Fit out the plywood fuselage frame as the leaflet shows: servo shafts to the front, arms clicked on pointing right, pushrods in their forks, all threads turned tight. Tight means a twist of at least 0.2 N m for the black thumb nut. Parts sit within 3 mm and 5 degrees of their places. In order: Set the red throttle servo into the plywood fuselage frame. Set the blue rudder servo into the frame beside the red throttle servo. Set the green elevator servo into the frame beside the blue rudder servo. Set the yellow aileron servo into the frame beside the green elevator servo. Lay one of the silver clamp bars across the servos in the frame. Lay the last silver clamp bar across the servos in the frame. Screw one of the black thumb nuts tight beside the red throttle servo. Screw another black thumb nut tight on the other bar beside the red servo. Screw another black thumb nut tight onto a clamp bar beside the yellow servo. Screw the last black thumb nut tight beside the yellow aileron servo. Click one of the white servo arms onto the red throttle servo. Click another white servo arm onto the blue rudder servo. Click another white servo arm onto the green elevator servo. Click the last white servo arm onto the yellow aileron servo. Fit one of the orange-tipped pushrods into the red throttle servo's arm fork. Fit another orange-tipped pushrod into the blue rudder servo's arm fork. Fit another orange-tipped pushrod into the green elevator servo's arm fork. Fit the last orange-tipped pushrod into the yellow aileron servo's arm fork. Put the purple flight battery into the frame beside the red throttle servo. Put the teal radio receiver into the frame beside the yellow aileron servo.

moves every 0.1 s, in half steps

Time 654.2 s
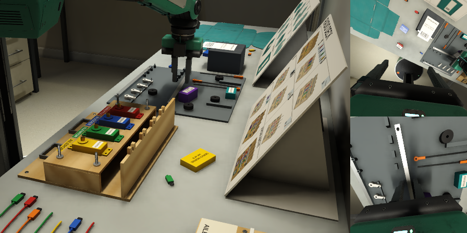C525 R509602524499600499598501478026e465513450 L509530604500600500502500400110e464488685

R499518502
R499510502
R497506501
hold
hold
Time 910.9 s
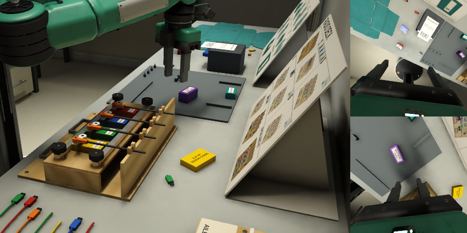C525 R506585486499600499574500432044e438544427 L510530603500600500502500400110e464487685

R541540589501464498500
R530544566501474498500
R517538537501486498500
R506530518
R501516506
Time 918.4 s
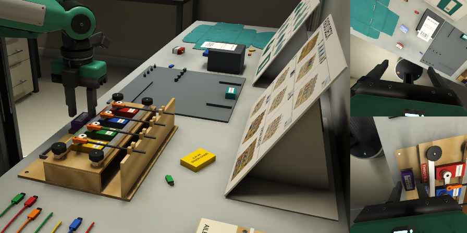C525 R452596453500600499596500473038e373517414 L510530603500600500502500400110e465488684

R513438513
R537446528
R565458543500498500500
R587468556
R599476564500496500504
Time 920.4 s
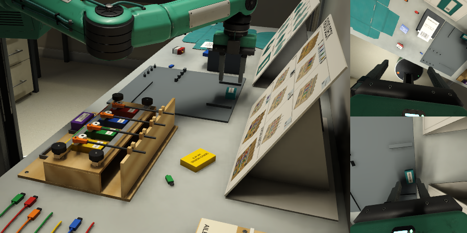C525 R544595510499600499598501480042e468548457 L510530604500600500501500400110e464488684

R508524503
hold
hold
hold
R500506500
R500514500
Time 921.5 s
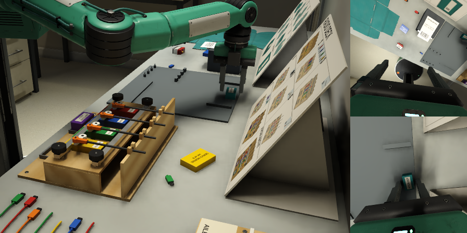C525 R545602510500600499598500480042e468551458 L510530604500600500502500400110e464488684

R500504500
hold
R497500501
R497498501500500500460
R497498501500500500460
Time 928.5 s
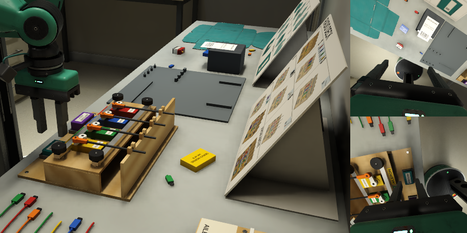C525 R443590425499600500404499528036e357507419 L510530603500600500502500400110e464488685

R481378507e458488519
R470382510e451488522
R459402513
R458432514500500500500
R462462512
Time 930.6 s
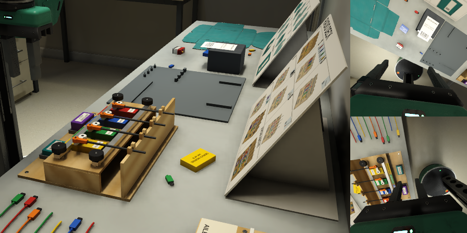C525 R433565428499600500404499528036e340502428 L510530603500600500502500400110e465488684

done
